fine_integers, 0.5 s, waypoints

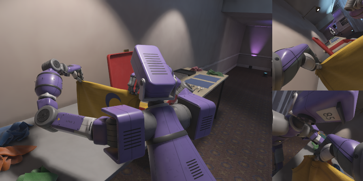R 350 -35 278, -20 33 -92, -48 78 39, 0, tips 12 38 125, 22 50 125, 3 53 126, -13 49 122. L 662 159 277, 30 -47 -83, -44 71 -56, 0, tips 17 -40 125, 22 -53 127, 6 -49 125, -12 -47 122. Base. Camera -446 494 604, 79 -53 -31, -53 -84 9
35021,-3498,27786,8084,-28656,-5842,0,1190,3837,12524,2157,4972,12540,326,5329,12583,-1292,4899,12207,66186,15948,27735,-7868,27470,-8346,0,1661,-4002,12539,2219,-5339,12659,553,-4925,12483,-1238,-4686,12192,0,0,0

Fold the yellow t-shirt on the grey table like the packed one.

32699,262,23256,8156,-28789,-5404,0,2198,8804,9398,1766,2263,11036,523,3746,11705,-1241,4751,12200,63879,19627,23210,-7882,27632,-8116,0,2255,-8802,9481,1745,-2166,10933,479,-3621,11701,-1237,-4759,12191,-9,-22,4
